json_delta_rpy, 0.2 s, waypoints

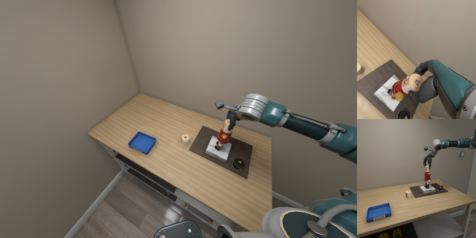R 462 -364 263, 0 0 -100, 87 -49 0, 45, tips 15 16 125, 24 75 125, 6 76 125, -10 43 56, -22 42 51. Base. Camera 130 -24 713, 68 -15 -72, -22 -97 0

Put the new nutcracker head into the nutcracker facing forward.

{"arm": {"position": {"x": -0.7, "y": 0.1, "z": -5.6}, "grip": 0.31, "thumb": {"thumb_x": 1.7, "thumb_y": 22.4, "thumb_z": -4.1}, "index": {"index_x": -1.5, "index_y": -11.7, "index_z": -2.0}, "middle": {"middle_x": -0.2, "middle_y": -10.7, "middle_z": -3.0}, "ring": {"ring_x": -0.1, "ring_y": 0.2, "ring_z": -0.4}, "little": {"little_x": 0.6, "little_y": -0.4, "little_z": 0.1}}}
